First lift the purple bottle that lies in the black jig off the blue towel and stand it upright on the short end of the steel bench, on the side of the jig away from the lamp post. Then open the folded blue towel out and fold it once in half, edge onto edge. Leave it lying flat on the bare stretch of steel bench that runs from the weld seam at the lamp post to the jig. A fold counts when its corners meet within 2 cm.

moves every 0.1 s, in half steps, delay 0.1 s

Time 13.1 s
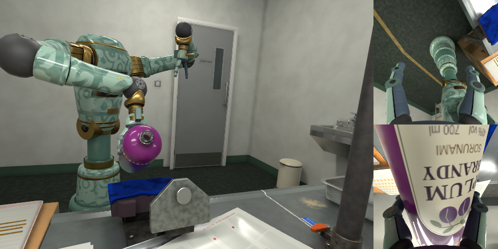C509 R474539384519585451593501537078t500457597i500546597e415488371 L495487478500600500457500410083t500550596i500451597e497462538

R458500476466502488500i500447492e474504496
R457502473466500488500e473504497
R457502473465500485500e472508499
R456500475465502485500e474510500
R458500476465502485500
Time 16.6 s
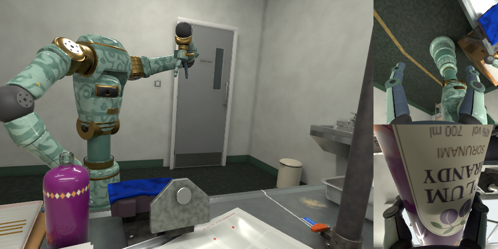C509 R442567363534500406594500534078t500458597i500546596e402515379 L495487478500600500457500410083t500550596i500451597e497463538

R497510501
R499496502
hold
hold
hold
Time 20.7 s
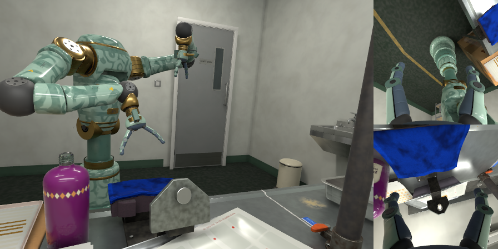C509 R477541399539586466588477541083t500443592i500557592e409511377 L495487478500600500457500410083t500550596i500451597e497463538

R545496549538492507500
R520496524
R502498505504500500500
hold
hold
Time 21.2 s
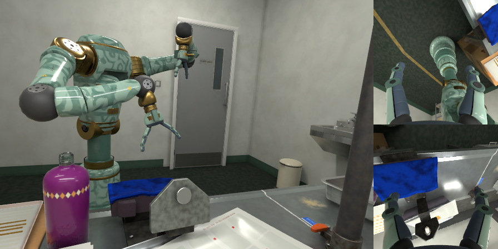C509 R486540409535593492587470538083t500443592i500557592e418513380 L495487478500600500457500410083t500550596i500451597e497463538

R497500501
hold
R496500500
R496500500
hold
R497500501
hold
R497500501 L497500501
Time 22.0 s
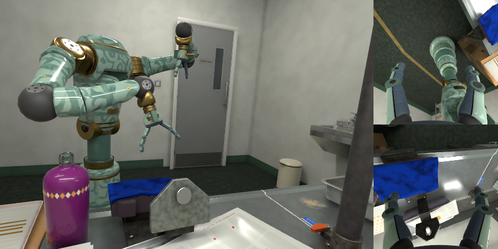C509 R486541409536593491587470538083t500443592i500557592e418513380 L495487478500600500457500410083t500550596i500451597e497463538

R497508501e504510502 L497510501e510530491
R497526501e503534503 L497526501e518564484
R499542502502500501500e504554506 L500540500e519582480
R500546500e503560508 L500546500e517584481
R498546499e501558507 L497546501e512576486
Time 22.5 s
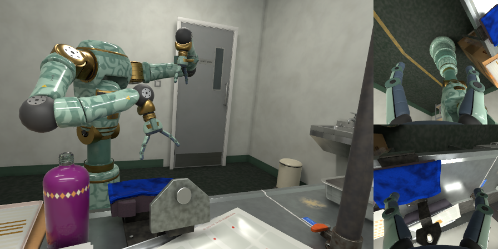C509 R486548409535593492588470538083t500443592i500557592e418520381 L496494478500600500457500410083t500550596i500451597e500474536

R497536501e504554506 L495538502e508556490
R497522501e507542505 L495522502e505534493
R497506501e505520504
hold
hold
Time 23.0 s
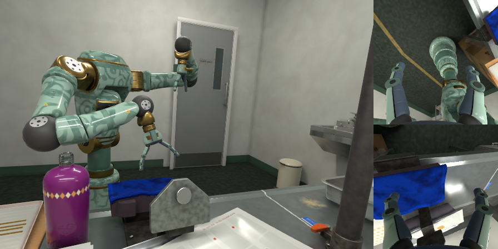C509 R486554409535593492588470538083t500443592i500557592e418532382 L495500478500600500457500410083t500550596i500451597e502486534

hold
hold
R509510484489502517500t500509505i500488505
R520522467479504535500t500512505i500487505
R526528463477506540500t500511504i500488504
R524528469478504536500t500508501i500489501
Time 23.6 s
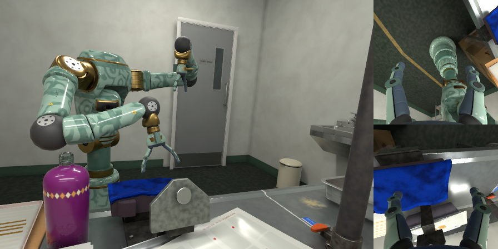C509 R488557406523596485591484538083t500449595i500550596e423531384 L495501478500600500457500410083t500550596i500451597e501486534

R517534479485502526500i500488500
R514536488491502516500t500504500i500488500
R507522494495502507500t500509500i500488500
Rt500509500i500488500
R498500499t500509500i500488500
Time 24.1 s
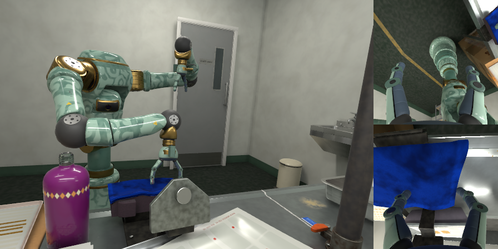C509 R492565400502596473593508536063t500459597i500533597e433530388 L495501478500600500457500410083t500550596i500451597e501486534

R497500501500500500500t500507500i500495500
Rt500507500i500495500
R497502501t500507500
R497506501t500508500
R498510499t500499500i500494499
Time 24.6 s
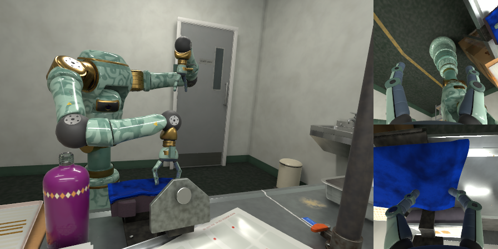C509 R492566400502596472593509536040t500472597i500523597e433530389 L495501478500600500457500410083t500550596i500451597e501486534

R500510500t500499500i500499500
R499510502t500505499i500493499
R497510501t500515497i500484495
R497512501t500522494i500475489
R497498501t500519494i500477490
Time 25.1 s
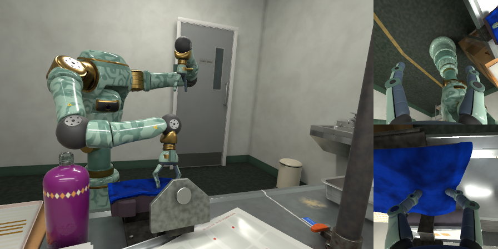C509 R493568400502596472593508536031t500476596i500518596e433531389 L495501478500600500457500410083t500550596i500451597e501486534

Rt500518495
Rt500515495i500488496
Rt500514496
hold
Rt500515495i500489495
Rt500509497i500495499
R498504499t500507498i500498500
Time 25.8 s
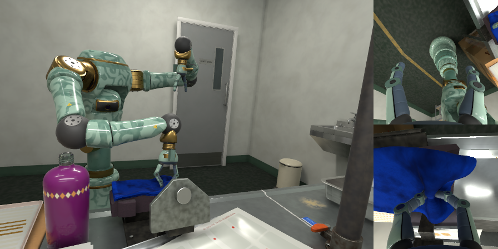C509 R492568400502596472593509536006t500486595i500503593e433531389 L495501478500600500457500410083t500550596i500451597e501486534

Rt500505499i500501502
Rt500504499i500503502
Rt500503500i500504503
Rt500502500
Ri500504502
Rt500504499i500499500
R498504499t500511496i500490495
Rt500518492i500481488
Rt500520491i500478486
R500502500i500480487
Rt500520490
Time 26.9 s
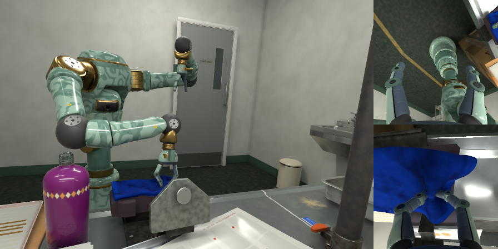C509 R492568400501596472593509536005t500487595i500503593e433531389 L495501478500600500457500410083t500550596i500451597e502486534

hold
hold
R517490507503504497500
R538482513505508493500
R557486519506508485500
R566494523507504477500i500480486
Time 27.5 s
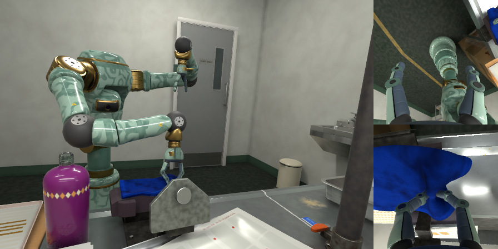C509 R498566402504597474594505533004t500488595i500503594e436530391 L496501478500600500457500410083t500550596i500451597e502486534

R570504525510502472500
R572512525510500472500
R572520524509500473500
R572524524507500477500
R572528524507500477500i500479485
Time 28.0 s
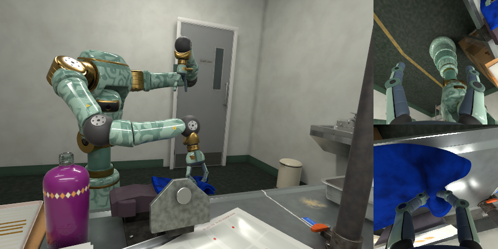C509 R518569408526595482593480531004t500489595i500504594e445531399 L495501478500600500457500410083t500550596i500451597e501486534

R570528525510500476500t500518491
R562528522511500474500
R556528521511500468500
R549526518511500463500i500478484
R545526517514500460500t500518491
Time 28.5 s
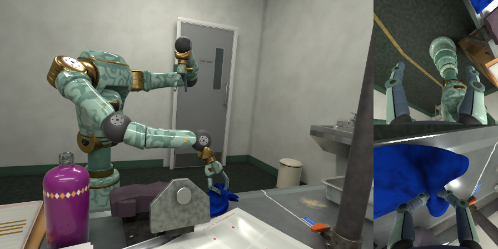C509 R537577415549587490585455528004t500490595i500505595e453531411 L495501478500600500457500410083t500550596i500451597e501486534

R545526517515500459500
R542524518514500460500i500477483
R524512510508500475500i500476483
hold
hold
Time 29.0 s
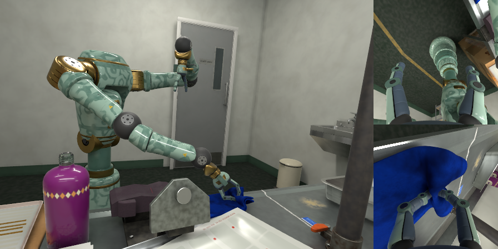C509 R548583418572570498568430522003t500491595i500506596e457531421 L495501478500600500457500410083t500550596i500451597e501486534

R494496500i500475482
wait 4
Rt500511494i500483489
Rt500499500i500499498
Rt500490502i500512501
Rt500489502i500514501
Rt500489501i500514501
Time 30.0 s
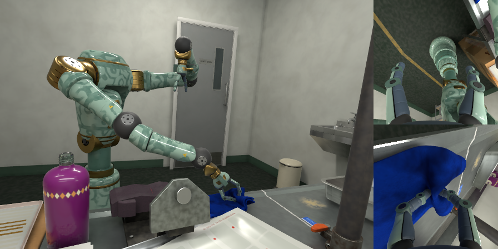C509 R548583418572570498568430522013t500486596i500511596e457531421 L495501478500600500457500410083t500550596i500451597e501486534

Rt500495500i500507500
Rt500496500i500502500
hold
hold
R493494501
R486476498
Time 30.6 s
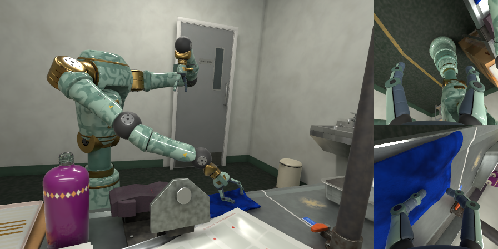C509 R548583418572570498568430522028t500481596i500520597e457531421 L495501478500600500457500410083t500550596i500451597e501486534

R479458493504502502500
R478454491513514505500t500499500
R482460490523526507500t500501500
R487468490530536510500t500502500
R489474489535542515500
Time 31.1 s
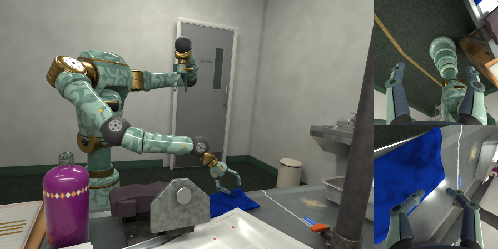C509 R544574416568573498573432505030t500479596i500520597e451534413 L495501478500600500457500410083t500550596i500451597e501486534

R490476487539544516500
R489476489539546516500
R489476489539546516500
R490476487539546516500
R490476487539546516500e517474496
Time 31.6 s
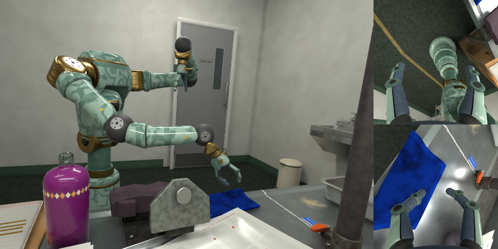C509 R542568413556583499572451452028t500480596i500520597e453532414 L495501478500600500457500410083t500550596i500451597e501486534

R489476489539546516500e515474495
R488476486539546516500e515476500
R488476486539544516500
R488476486537544515500
R489476489535542515500
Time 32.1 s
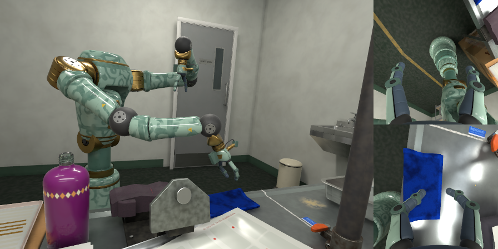C509 R539562410544589510548485413028t500480596i500520597e457526413 L495501478500600500457500410083t500550596i500451597e501486534

R492486494522526509500
R494494498507510503500
hold
hold
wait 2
R494496500
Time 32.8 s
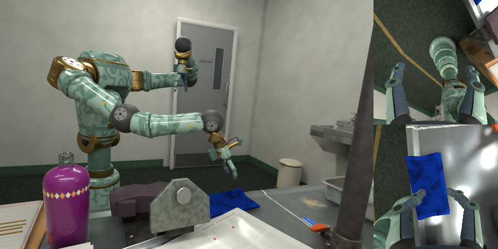C509 R539560409541590514533500406028t500480596i500520597e458524413 L495501478500600500457500410083t500550596i500451597e501486534

hold
R494498498
hold
hold
hold
R496502500 L496504498
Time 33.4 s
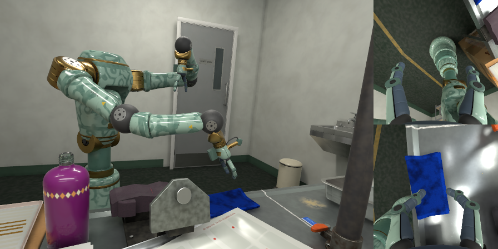C509 R538560408541590514534500406028t500480596i500520597e458524413 L495501478500600500457500410083t500550596i500451597e501486534

R496516500e503518508 L498516499e503518497
R496534500e506540511 L498534499e503536497
R497546501e506552511 L498546499e505548498
R496550500e506552511 L498550499e505550498
R496546500e504548510 L496546500e504546500
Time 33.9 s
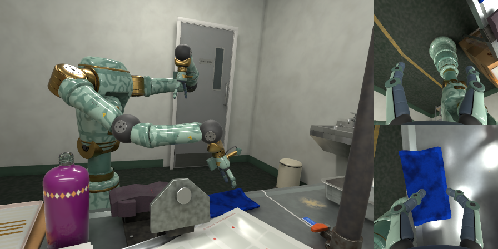C509 R539568408541590514534500406028t500480596i500520597e458532414 L496509478500600500457500410083t500550596i500451597e502493534

R496534500e505544509 L496536500e505540498
R496520500e506542507 L496522500e505532493
Re507522505
hold
hold
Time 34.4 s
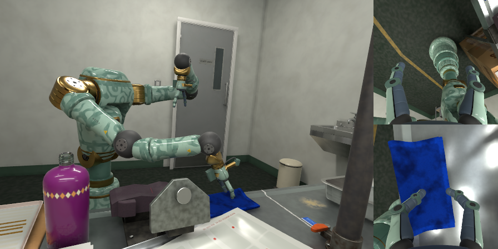C509 R538575408541590514534500406028t500480596i500520597e459544416 L495516478500600500457500410083t500550596i500451597e503502533

hold
hold
R506518496507494483500t500499500i500501500
R516536492516488468500
R522546488519486460500
R522542490515488463500t500499500
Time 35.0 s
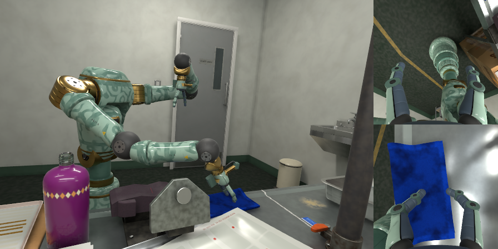C509 R541579408550584521538501407029t500480596i500520597e458545416 L495516478500600500457500410083t500550596i500451597e503501533

R511526494507494477500
R501506498504498491500
hold
R493496501500500500500
hold
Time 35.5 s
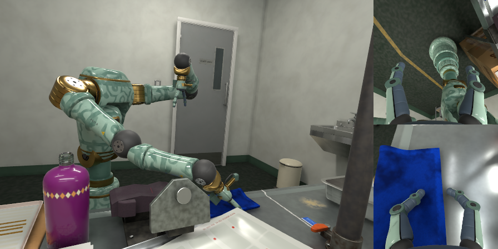C509 R545585406563571530543501410030t500479596i500520597e458544415 L495516478500600500457500410083t500550596i500451597e503501533

R496498500
hold
hold
hold
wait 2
R493496501
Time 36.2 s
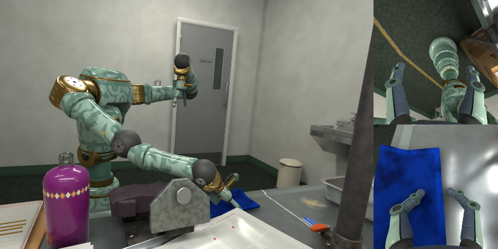C509 R545585406563572530543500410031t500479596i500520597e458544415 L495516478500600500457500410083t500550596i500451597e503501533

hold
R495498502
hold
hold
hold
R494502500
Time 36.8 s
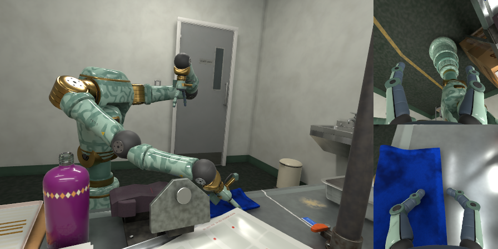C509 R544585406563572530543500410031t500479596i500520597e458544415 L495516478500600500457500410083t500550596i500451597e503502533

R494508500
R495508502
R495508502
R495508502
R496496500
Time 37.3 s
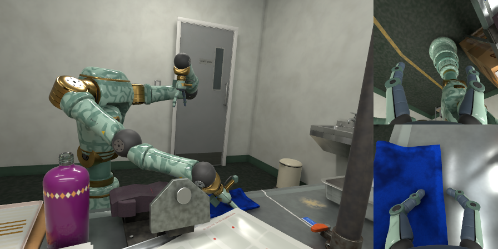C509 R544587406563571530543500410030t500479596i500520597e459543415 L495516478500600500457500410083t500550596i500451597e503501533

hold
hold
hold
hold
hold
R495494502
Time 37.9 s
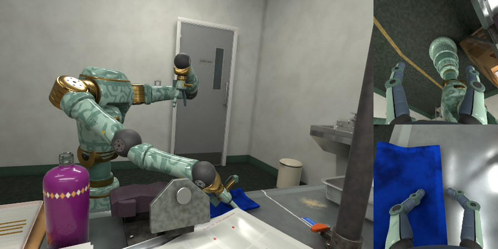C509 R544586406563572530543500410031t500479596i500520597e459543415 L495516478500600500457500410083t500550596i500451597e503502533

R493490501
hold
R496494500
hold
hold
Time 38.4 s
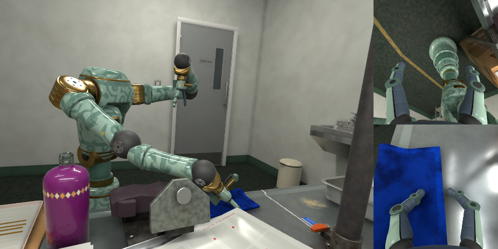C509 R544585406563572530543500410031t500479596i500520597e458544415 L495516478500600500457500410083t500550596i500451597e503502533

Rt500505500i500495500
hold
Rt500505500
Rt500505500i500495500
Rt500505500i500495500
Rt500505500
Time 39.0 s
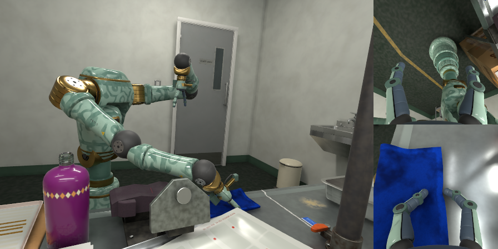C509 R544585406563572530543500410020t500484596i500516597e458544415 L495516478500600500457500410083t500550596i500451597e503502533

Rt500505500i500495500
Rt500505500i500495500
Rt500505500i500495500
Rt500505500i500495500
Rt500506500i500494500
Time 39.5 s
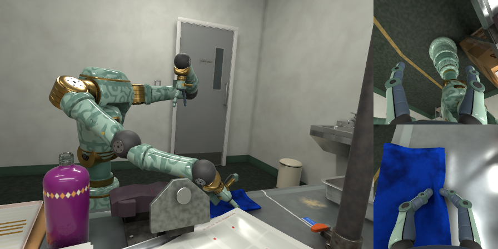C509 R544585406563572530543500410008t500491597i500510597e458544415 L495516478500600500457500410083t500550596i500451597e503502533

Rt500506500i500494500
Rt500507499i500493499
Rt500508499i500492499
Rt500507498i500491498
Rt500512494i500483492
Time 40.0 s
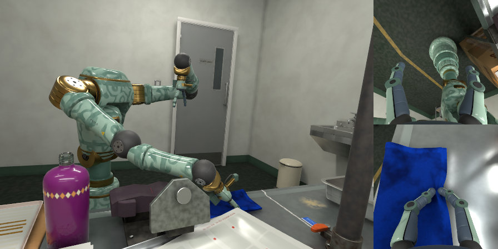C509 R544585406563572530543500410002t500495598i500508599e458544415 L495516478500600500457500410083t500550596i500451597e503502533

Rt500520488i500472482
Rt500526482i500465473
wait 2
R498486495
R500478489
R499482491
hold
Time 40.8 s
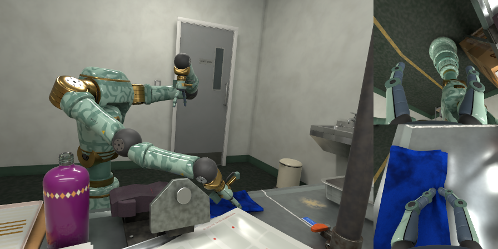C509 R545583405563572530543500410001t500496598i500507599e459542414 L495516478500600500457500410083t500550596i500451597e503502533

hold
hold
R502498486483502493500
R508498471467504486500
R507498466459506483500
R507498466459508483500
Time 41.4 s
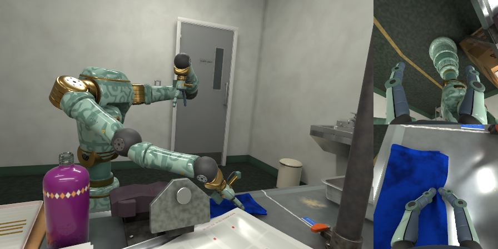C509 R547583401567572521541488410001t500496598i500507599e459543414 L495516478500600500457500410083t500550596i500451597e503501533

R510498465459508483500
R510498465459506483500t500524483
R509498469463506485500
R506496474467506486500
R502484490479504489500
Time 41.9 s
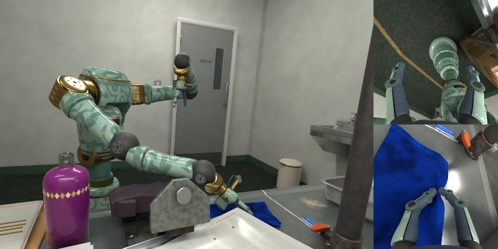C509 R550583392577563491531450419001t500496598i500508599e457545415 L495516478500600500457500410083t500550596i500451597e503502533

R494476504
R491482507498500499500
hold
hold
hold
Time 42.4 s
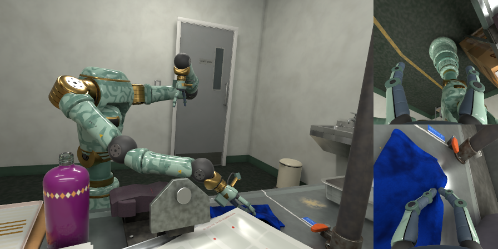C509 R551580391580558483528441424000t500496598i500508599e455548415 L495516478500600500457500410083t500550596i500451597e503502533

hold
hold
R497498501
hold
hold
R497498501
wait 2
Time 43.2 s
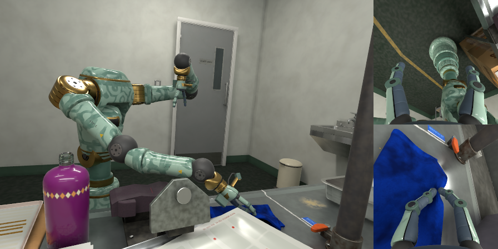C509 R551580391580558483528441424000t500496598i500508599e456548415 L495516478500600500457500410083t500550596i500451597e503502533

hold
hold
R490496520520504504500
R487496538542506509500
R485496548550508510500
R485496548552508511500
